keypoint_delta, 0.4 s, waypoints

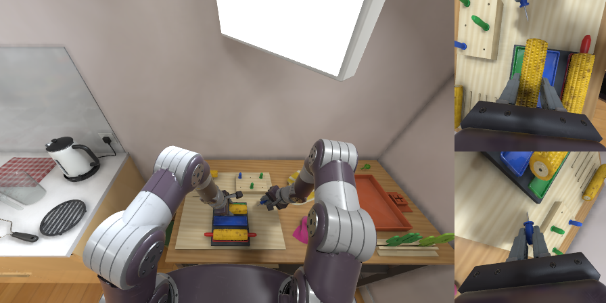R 187 755 435, -39 85 34, -64 -52 57, 16. L 12 745 386, 35 91 21, -1 23 -97, 43. Base. Camera 851, 0 69 72, 100 0 0

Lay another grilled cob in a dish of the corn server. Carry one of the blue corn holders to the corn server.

R511515477455482487485498477 L499524471500499509499503491 B500500500
